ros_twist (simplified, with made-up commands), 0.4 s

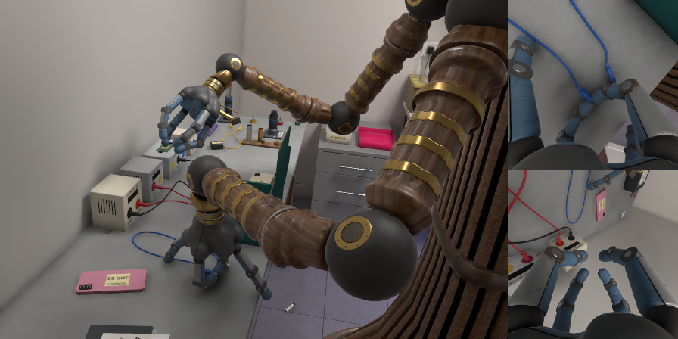R 706 -27 1027, 37 72 -58, 56 32 76, 35, tips 0 -28 179, 27 0 179, 0 27 179, -27 0 179. L 521 225 806, -4 -16 -99, -27 -95 16, 2, tips 0 10 162, 129 0 170, 0 -12 162, -128 0 171. Base. Camera 329 1040 1465, 13 -90 -42, -98 -17 5

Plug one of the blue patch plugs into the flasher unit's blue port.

right_twist: {linear: {x: 0.000, y: 0.000, z: 0.000}, angular: {x: 0.00, y: 0.00, z: 0.00}}
right_gripper: {position: 0.035}
right_thumb: {thumb_x: 0.000, thumb_y: 0.000, thumb_z: 0.000}
right_index: {index_x: 0.000, index_y: 0.000, index_z: 0.000}
right_middle: {middle_x: 0.000, middle_y: 0.000, middle_z: 0.000}
right_ring: {ring_x: 0.000, ring_y: 0.000, ring_z: 0.000}
left_twist: {linear: {x: 0.000, y: -0.001, z: 0.081}, angular: {x: 0.00, y: 0.00, z: 0.00}}
left_gripper: {position: 0.000}
left_thumb: {thumb_x: 0.000, thumb_y: 0.010, thumb_z: 0.008}
left_index: {index_x: -0.021, index_y: 0.000, index_z: 0.011}
left_middle: {middle_x: 0.000, middle_y: -0.012, middle_z: 0.010}
left_ring: {ring_x: 0.009, ring_y: 0.000, ring_z: 0.004}
cmd_vel: {linear: {x: 0.000, y: 0.000}, angular: {z: 0.000}}
